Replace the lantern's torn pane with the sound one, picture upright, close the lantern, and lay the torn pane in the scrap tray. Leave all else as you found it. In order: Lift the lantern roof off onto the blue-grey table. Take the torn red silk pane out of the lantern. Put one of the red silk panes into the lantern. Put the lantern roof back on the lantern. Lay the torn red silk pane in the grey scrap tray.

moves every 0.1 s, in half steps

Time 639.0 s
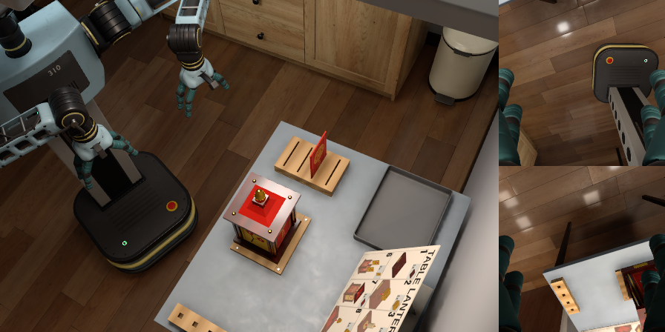C560 R386749398500600500577500564112t519434631i519566631m481566631r481434631e316706371 L439768459500600500423500436112t519566631i519434631m481434631r481566631e439726534

R496500500 L497498499
B502502501
B508508504
L498500501 B516516507
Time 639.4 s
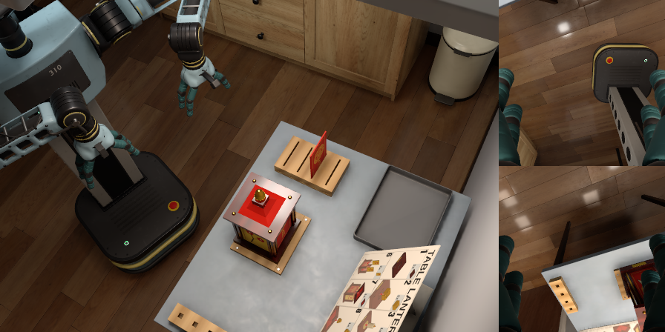C560 R389749398500600500576500564112t519434631i519566631m481566631r481434631e318707371 L441767459500600500424500436112t519566631i519434631m481434631r481566631e440725534

R507500500 B525524511
L508504502 B532532514
B537538517
B541542518
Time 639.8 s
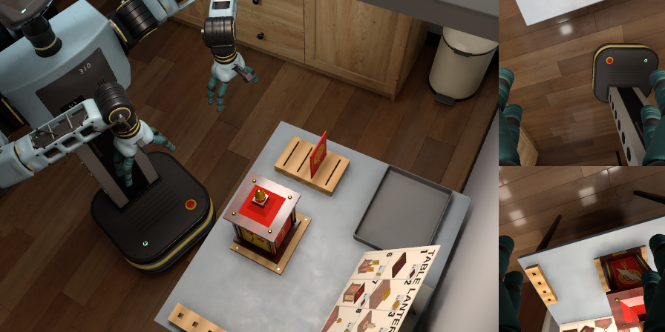C560 R414749399500600500573500568112t519434631i519566631m481566631r481434631e341707370 L463768462500600500426500432112t519566631i519434631m481434631r481566631e456725537

B545545520
B546547521
B546547521
B545546520
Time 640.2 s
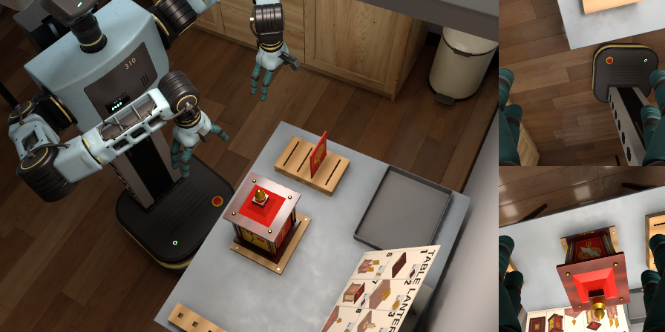C560 R447749403500600500569500572112t519434631i519566631m481566631r481434631e375706369 L492768469500600500431500428112t519566631i519434631m481434631r481566631e480726544

B543543519
B539539518
B533533515
B527527512
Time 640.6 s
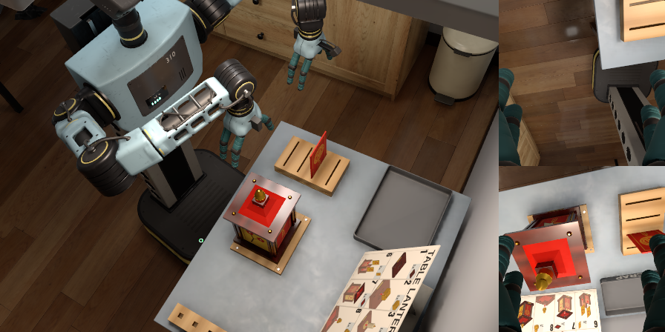C560 R473749408499600500566500576112t519434631i519566631m481566631r481434631e404706370 L515768476499600500435499424112t519566631i519434631m481434631r481566631e500726550

B519519509
B511511505
hold
hold
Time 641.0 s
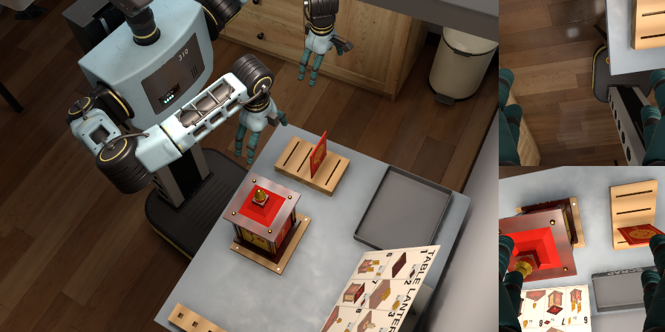C560 R479749409500600500564500576112t519434631i519566631m481566631r481434631e414706370 L520768478500600500435500424112t519566631i519434631m481434631r481566631e507725552

hold
hold
hold
hold
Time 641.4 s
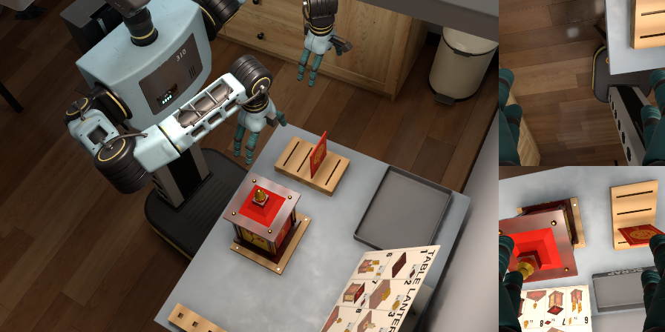C560 R479749409499600500565500576112t519434631i519566631m481566631r481434631e414706371 L520768478499600500435500424112t519566631i519434631m481434631r481566631e507726552

hold
hold
hold
hold
hold
